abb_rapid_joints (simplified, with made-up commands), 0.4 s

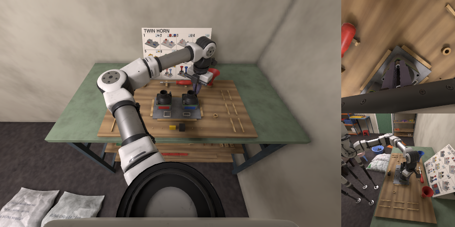R joints -34 94 85 96 85 94 157, 753 -134 959, 0 -1 -100, -64 -76 1, 9. Torso joints 639. Base. Head 0 52. Camera 245 0 1423, 61 0 -79, 0 -100 0
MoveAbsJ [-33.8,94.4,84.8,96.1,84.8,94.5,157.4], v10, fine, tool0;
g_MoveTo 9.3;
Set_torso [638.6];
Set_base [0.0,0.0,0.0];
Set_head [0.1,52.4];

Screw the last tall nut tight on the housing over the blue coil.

MoveAbsJ [-33.8,94.5,84.8,96.1,84.7,94.4,155.7], v10, fine, tool0;
g_MoveTo 24.3;
